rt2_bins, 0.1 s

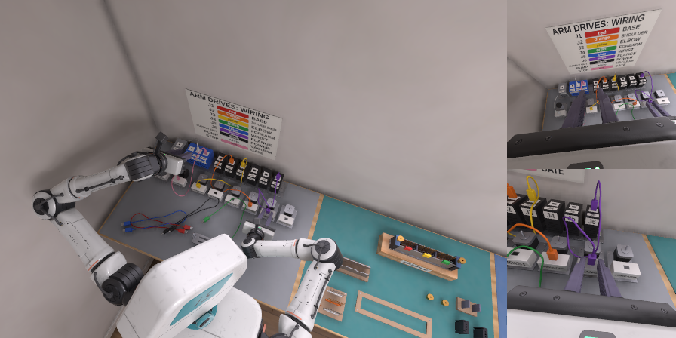R 540 -55 53, 82 -2 -57, -2 -100 0, 27. L 494 271 430, 70 0 -72, 1 -100 0, 27. Base. Camera 54 -135 1274, 48 16 -86, 35 -93 3

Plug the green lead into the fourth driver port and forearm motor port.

0 125 128 133 128 128 128 191 128 128 128 128 128 128 201 128 128 128
